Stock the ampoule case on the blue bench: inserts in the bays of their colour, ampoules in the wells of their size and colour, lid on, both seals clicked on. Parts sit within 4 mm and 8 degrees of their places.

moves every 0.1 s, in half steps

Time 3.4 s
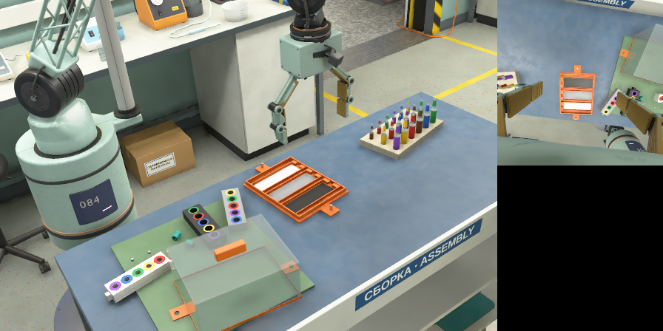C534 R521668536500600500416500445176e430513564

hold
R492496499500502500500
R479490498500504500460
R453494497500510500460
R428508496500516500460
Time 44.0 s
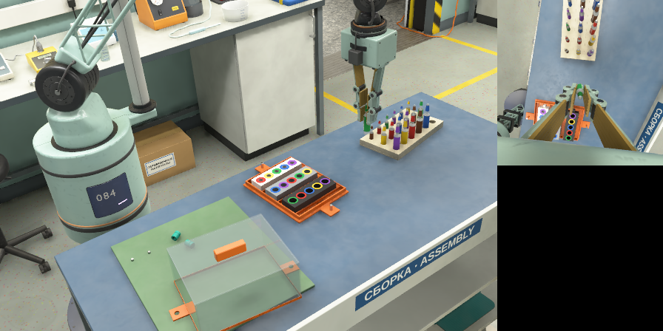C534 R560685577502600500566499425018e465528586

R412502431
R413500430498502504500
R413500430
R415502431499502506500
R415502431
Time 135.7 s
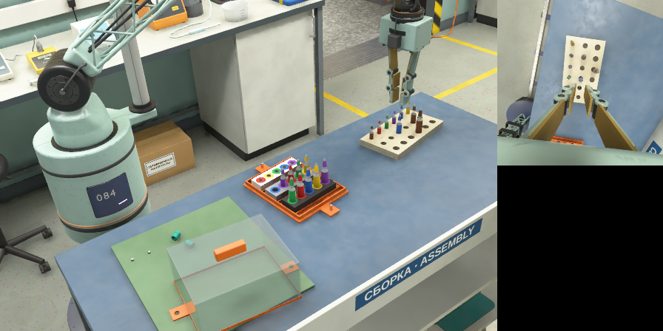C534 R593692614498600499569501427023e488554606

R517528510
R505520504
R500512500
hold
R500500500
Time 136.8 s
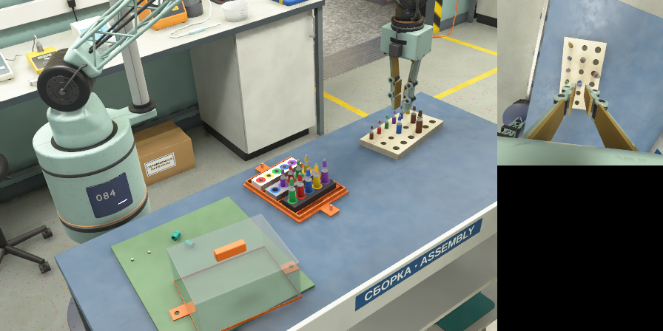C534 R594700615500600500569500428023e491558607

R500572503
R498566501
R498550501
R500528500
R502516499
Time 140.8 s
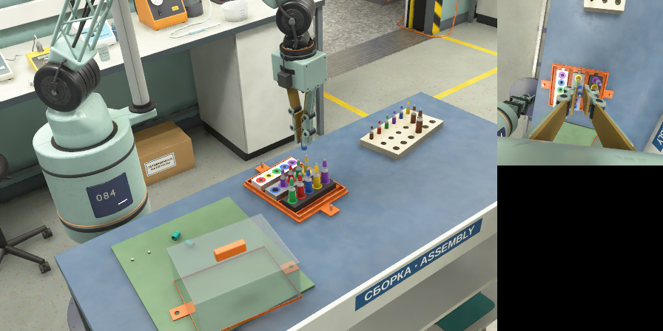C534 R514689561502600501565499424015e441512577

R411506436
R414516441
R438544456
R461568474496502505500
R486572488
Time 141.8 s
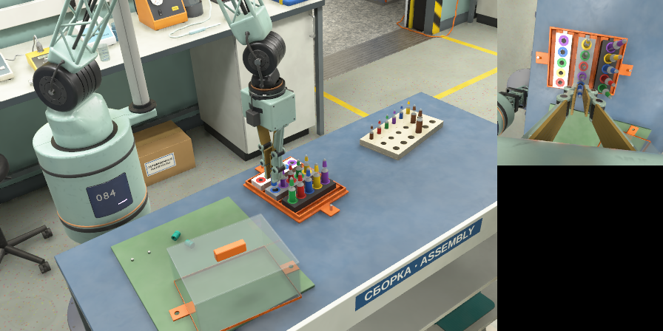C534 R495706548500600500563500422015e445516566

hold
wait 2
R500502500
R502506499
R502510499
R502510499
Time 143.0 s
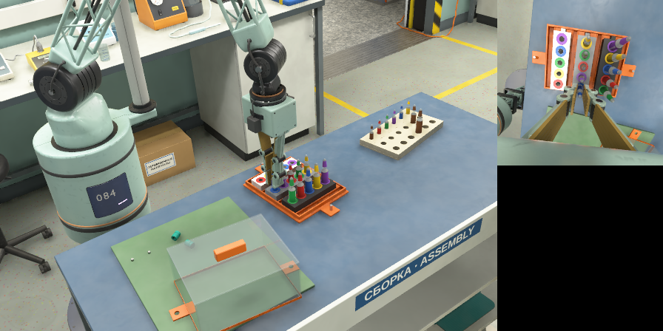C534 R495711548500600500563500422015e448519564

R500510500
R500512500
R500512500
R500508500
hold
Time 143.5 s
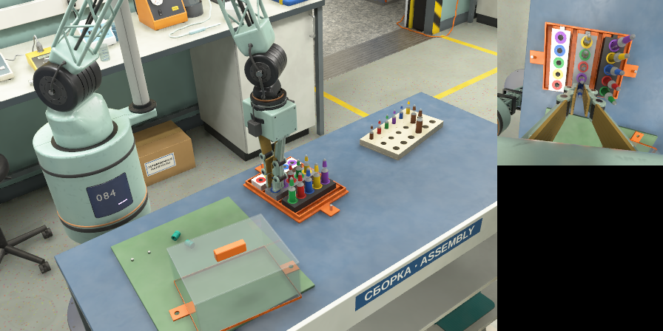C534 R495713548500600500563500422015e451521563

hold
R500500500
hold
R500500500500500500510
R500500500500500500508
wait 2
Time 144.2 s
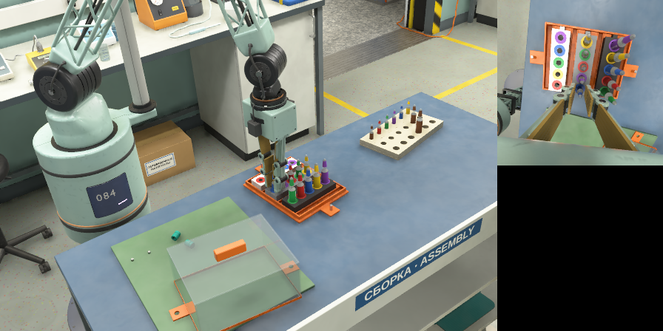C534 R495713548500600500563500422025e451521563

hold
hold
R500490500
R498472501
R504448505
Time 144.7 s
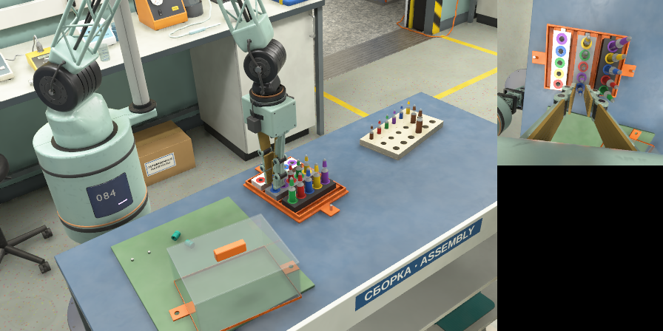C534 R495709548500600500563500422023e448519564

R513428511
R533424525500498500496
R555434544
R574456560501498502500
R583472565
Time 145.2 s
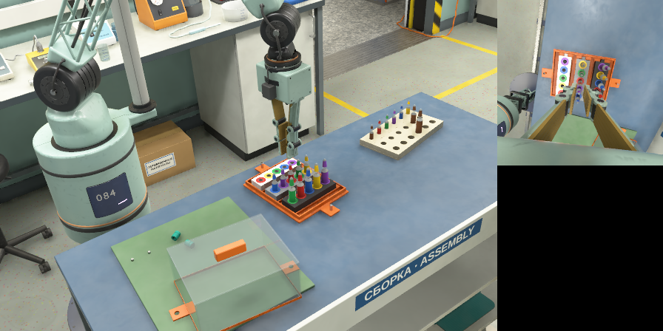C534 R508693558500600499564499423019e441512574

R585484569503498500500
R587492570502498499500
R587496570502496499500
R587498570
R588498569
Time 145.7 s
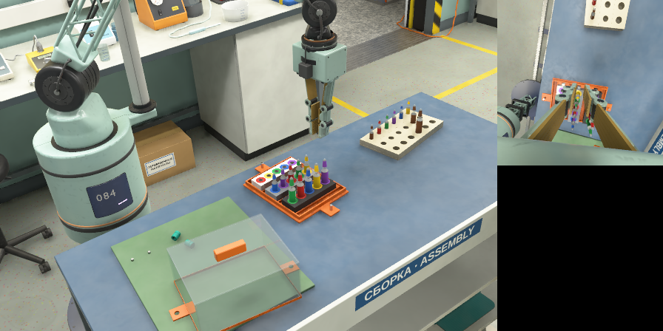C534 R528690575498600499566500425019e452518585

R587498570502498496500
R587500570
R587498570502498496500
R588500569503496498500
R587500570
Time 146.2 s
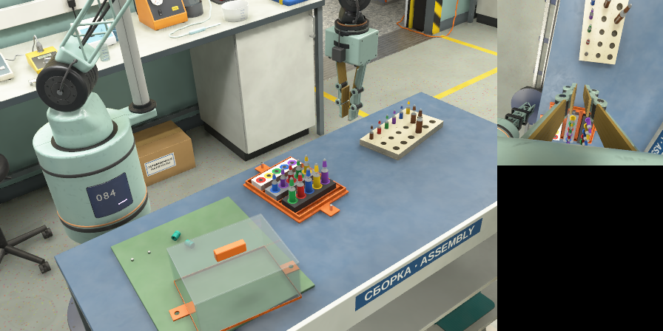C534 R554689596498600499568501426019e464527595

R587502570502498496500
R587502570
R584508567504498495500
R582514564
R564522550502498496500
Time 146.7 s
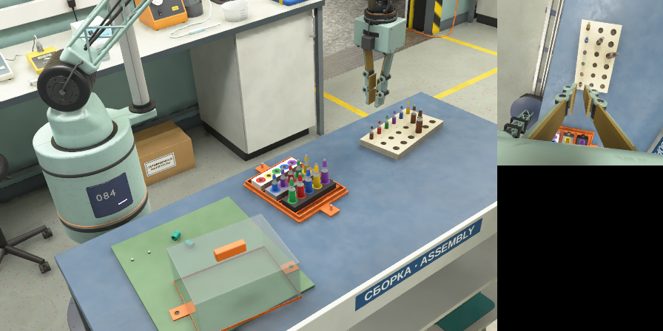C534 R574690612498600499568501427019e477541605

R541530532
R518528514
R505520504
R500512500
hold
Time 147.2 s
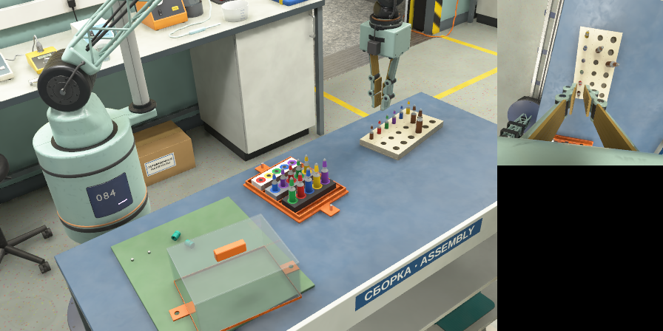C534 R579696617499600500569500428019e482546608

hold
hold
hold
hold
R500518500
R500538500
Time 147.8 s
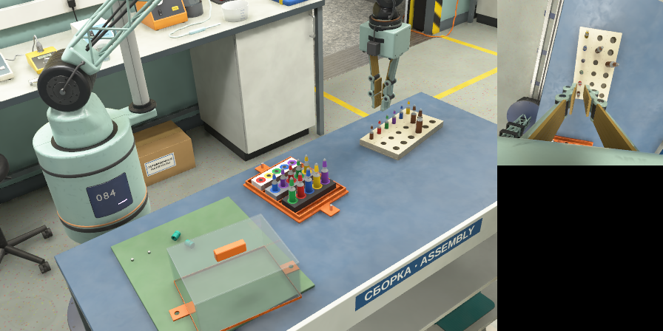C534 R579696617500600500569500428019e482546608

R500564497
R499578498
R499572498
R500554500
R500528500
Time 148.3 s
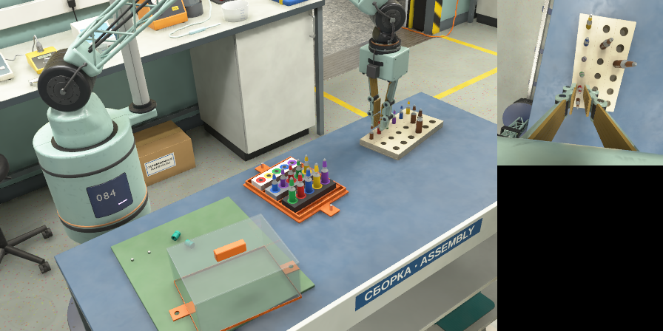C534 R579714616499600500569500428019e489555608

R500516500
hold
R500502500
hold
R500500500500500500490
hold
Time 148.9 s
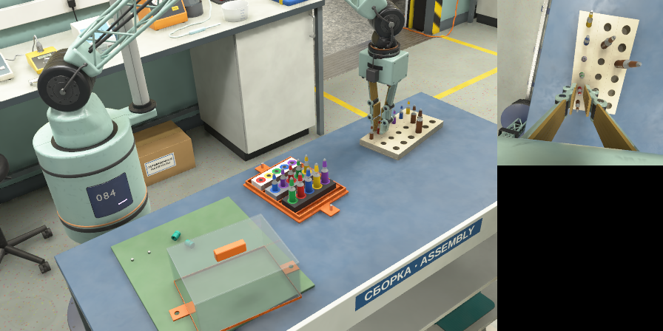C534 R579716616500600500569500428019e489556608

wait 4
R500500500500500500497
hold
hold
R500482500
R497458500
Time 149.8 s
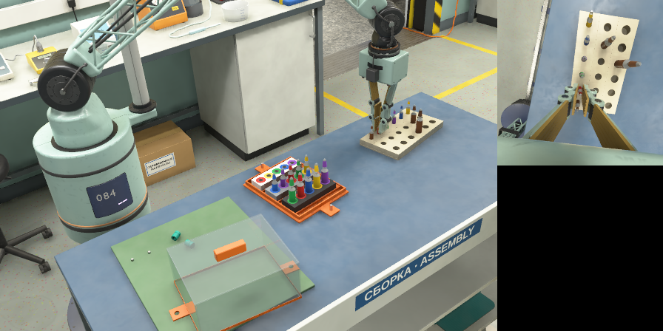C534 R579716616500600500569500428011e489555608

R489428496
R478412487
R451416471
R430432459
R416456450500502503500
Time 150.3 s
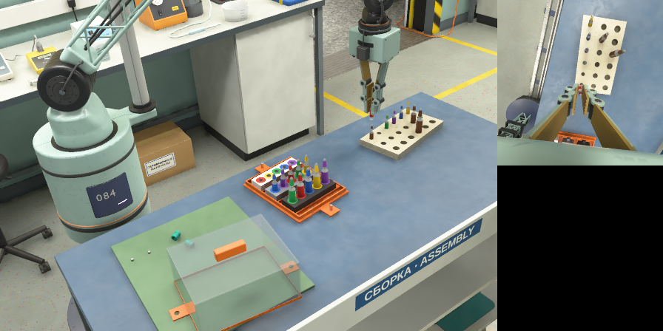C534 R572697612501600500569499427011e475539604

R408474446500504503500
R403490442
R400498442
R403504442498502504500
R403504442
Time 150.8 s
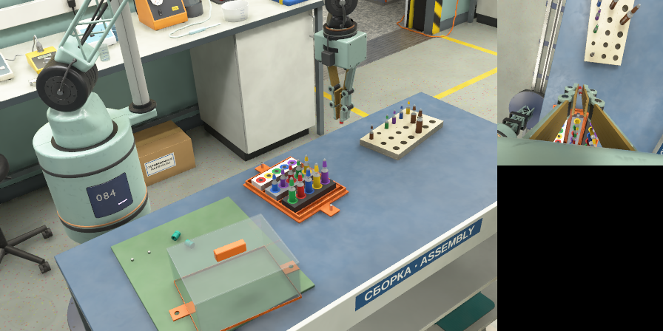C534 R544692595502600500567499426011e460523596

R401504444499502506500
R403504442499502506500
R403506442499504506500
R401504444
R400506442498502504500
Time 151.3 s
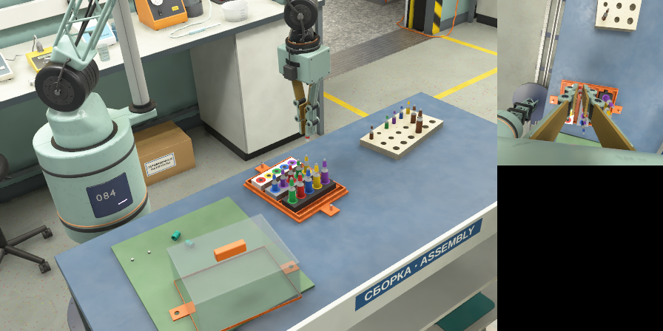C534 R521693582502600501565500424011e446514587

R402508441
R403512442498502504500
R404518444
R409530448498502504500
R420542452
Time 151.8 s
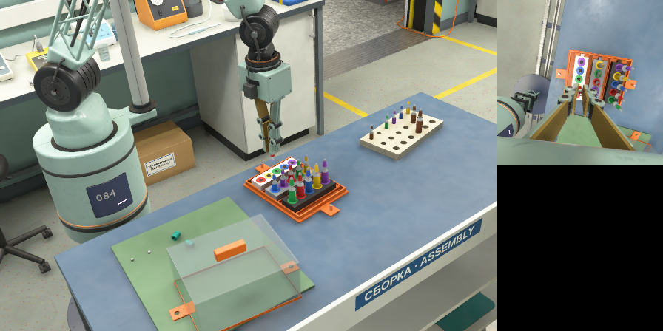C534 R492697565502600501564499423011e436509577

R447550469498502504500
R475550486
R493538498
R499520498
R500506500
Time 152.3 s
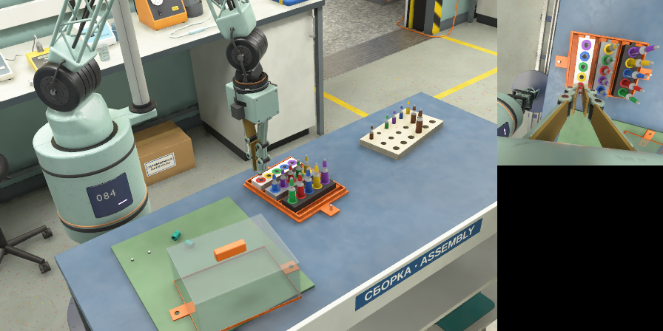C534 R485707561501600500563500423011e442513572

hold
hold
hold
hold
R500502500
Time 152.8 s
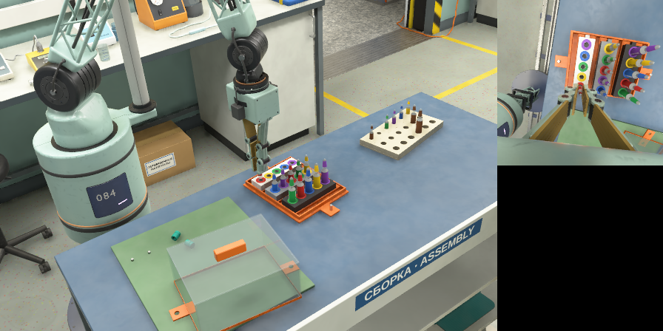C534 R485708561500600500563500423011e443513572

R499506498
R499510498
R500512500
R500512500
R502510499
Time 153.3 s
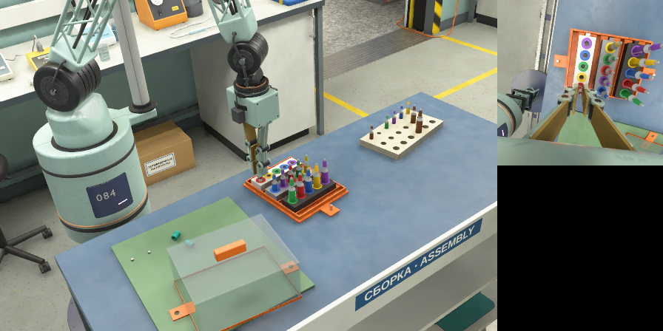C534 R485711560500600500563500423011e445515571

R502510499
R500510500
R500512500
R500512500
R500512500
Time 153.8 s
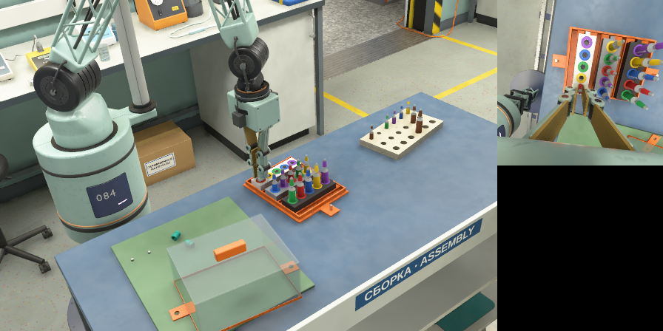C534 R485714560500600500563500423011e448517571

R500510500
R500508500
hold
hold
R500500500500500500508
hold
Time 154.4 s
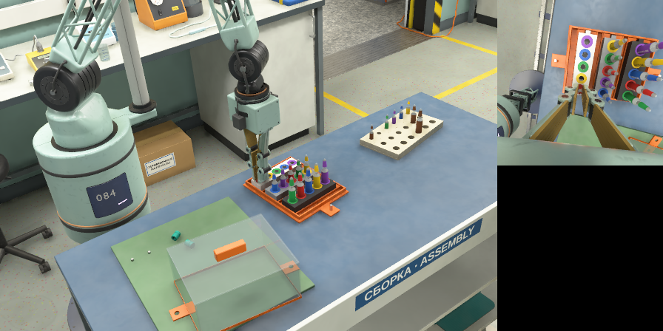C534 R485715560500600500563500423011e449518570

hold
hold
hold
hold
R500496500
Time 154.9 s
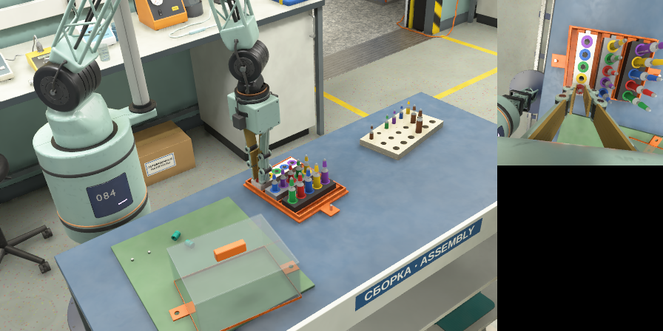C534 R485715560500600500563500423019e449518570

R500482500
R501464502
R509448506
R522444513
R549450529
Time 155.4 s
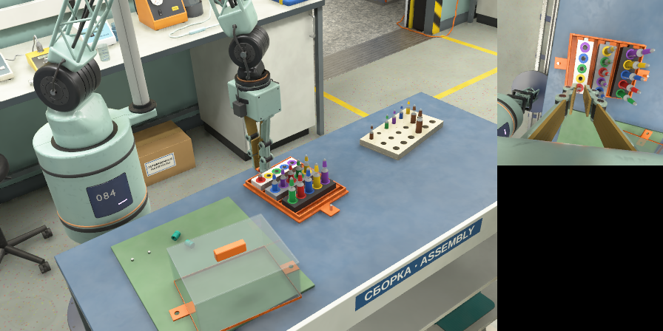C534 R487705562501600500563499423019e441512574

R572462544501498502500
R588472555
R592480557500498500500
R593486558
R593490558502496499500
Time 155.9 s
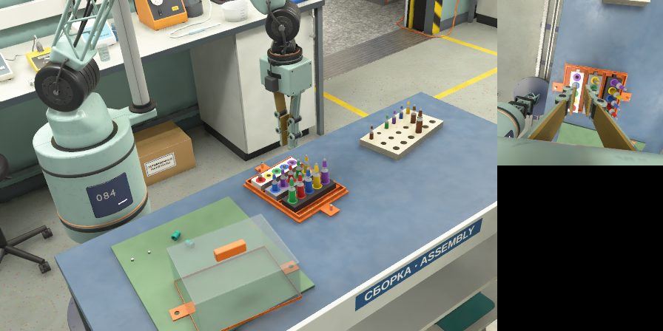C534 R509697575499600499564500423019e446514585

R594492557
R594492557
R592492557502498496500
R592492557
R593492558502498496500
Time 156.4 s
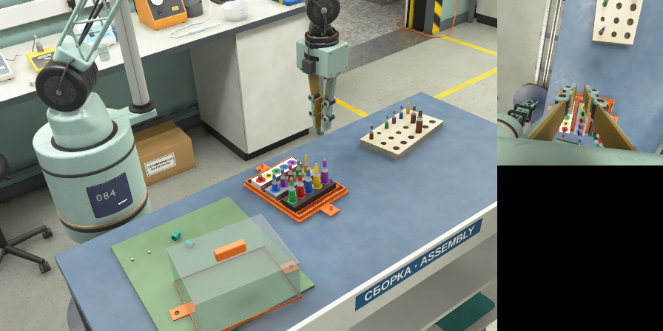C534 R534694591498600499566500425019e457521594

R594492557502498496500
R594492557502496496500
R594492557
R593494556502498496500
R593494556502498496500
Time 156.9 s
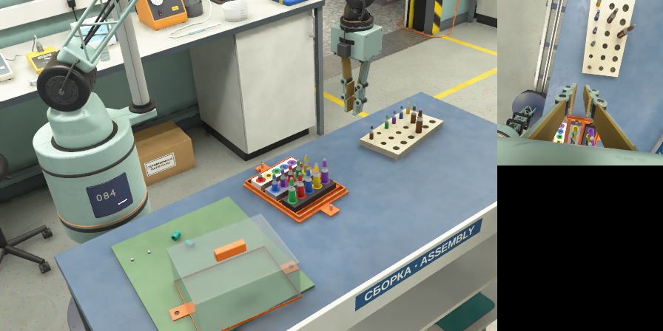C534 R559691606498600499568500426019e469532602

R594496557502498496500
R592500557502498496500
R588506555
R579512546502498496500
R555522531
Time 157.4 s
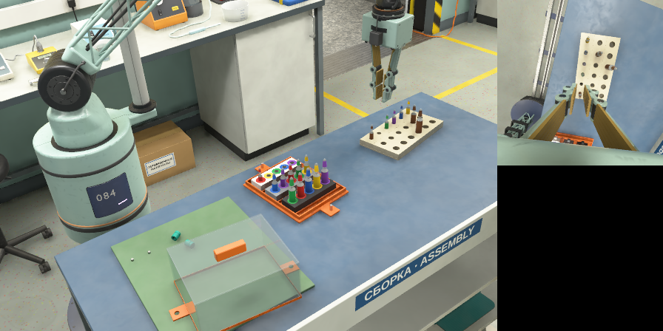C534 R582691621498600499569501427019e483548610

R530528517
R510524507
R503516500
R499508498
hold
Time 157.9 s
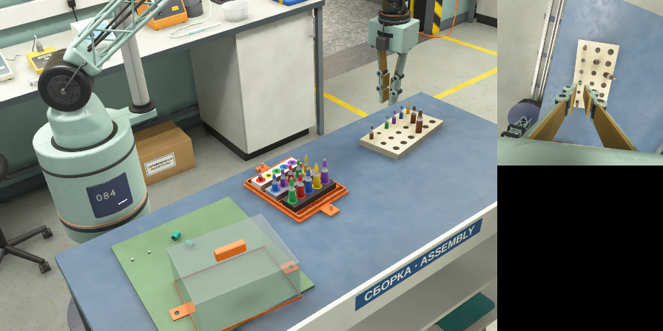C534 R586696623499600500569500428019e486552612

hold
hold
hold
R500518500
R500538500
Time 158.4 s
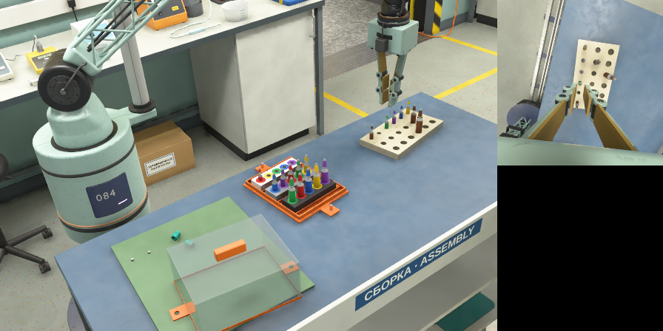C534 R586697623500600500569500428019e486552611

R500566500
R500578500
R502572499
R500554500
R500528500
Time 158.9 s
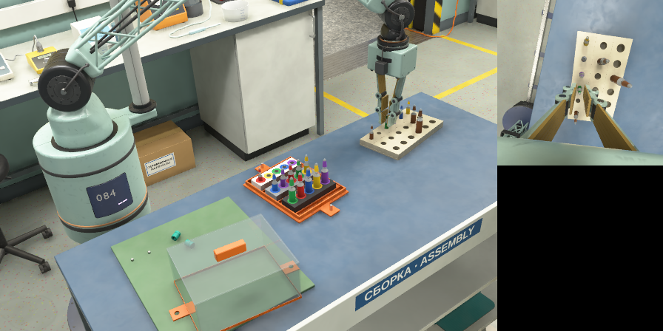C534 R586714623499600500569501428019e492561612

R500516500
hold
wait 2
R500500500500500500490
hold
hold
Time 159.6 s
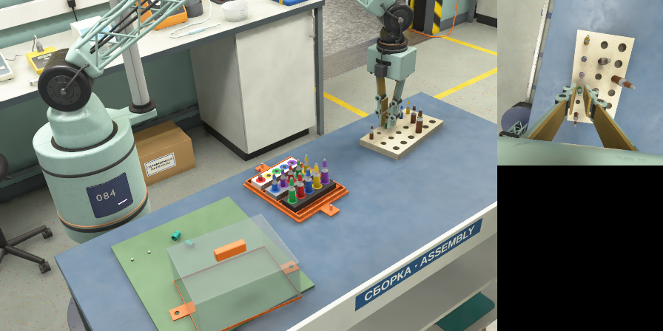C534 R586717623500600500569500428019e492562612

hold
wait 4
R500500500500500500497
hold
hold
R500482500
